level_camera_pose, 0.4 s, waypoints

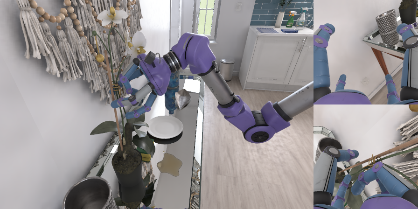R -132 268 474, -87 43 -23, -25 0 97, 59, tips 0 -39 178, -26 0 113, 0 40 179, -80 0 179. L -61 560 -86, -73 7 68, 62 -35 70, 195, tips 0 110 179, 110 0 179, 0 -110 179, -110 0 179. Camera 1466, -2 54 84, 100 3 0
R467567369413543477475500597059t500500500i500500500m500500500r500500500 L485640228427507568562465570195t500500500i500500500m500500500r500500500

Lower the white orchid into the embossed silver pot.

R467567369413543477475500597036t500513501m500486496 L485640229
